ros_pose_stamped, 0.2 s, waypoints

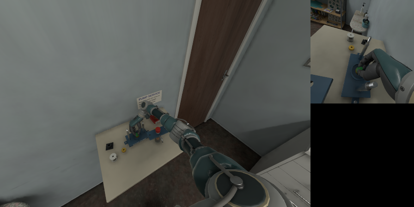R 574 -138 953, -31 8 -95, 24 97 1, 6, tips 16 35 124, 21 56 126, 4 56 125, -13 50 122, -28 52 109. Base. Camera 128 -46 1620, 66 -37 -66, -49 -87 0
pose: {position: {x: 0.5743, y: -0.1379, z: 0.9531}, orientation: {x: -0.121, y: -0.979, z: -0.023, w: 0.160}}
gripper: {position: 0.0065}
thumb: {thumb_x: 0.0158, thumb_y: 0.0347, thumb_z: 0.1244}
index: {index_x: 0.0215, index_y: 0.0564, index_z: 0.1255}
middle: {middle_x: 0.0042, middle_y: 0.0560, middle_z: 0.1254}
ring: {ring_x: -0.0125, ring_y: 0.0501, ring_z: 0.1216}
little: {little_x: -0.0280, little_y: 0.0517, little_z: 0.1091}
base: {forward: 0.0000, left: 0.0000, turn_left: 0.000}

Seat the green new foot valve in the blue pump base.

pose: {position: {x: 0.5742, y: -0.1381, z: 0.9530}, orientation: {x: -0.121, y: -0.979, z: -0.023, w: 0.161}}
gripper: {position: 0.0079}
thumb: {thumb_x: 0.0158, thumb_y: 0.0337, thumb_z: 0.1244}
index: {index_x: 0.0214, index_y: 0.0574, index_z: 0.1256}
middle: {middle_x: 0.0043, middle_y: 0.0575, middle_z: 0.1255}
ring: {ring_x: -0.0125, ring_y: 0.0516, ring_z: 0.1216}
little: {little_x: -0.0280, little_y: 0.0532, little_z: 0.1091}
base: {forward: 0.0000, left: -0.0001, turn_left: 0.000}
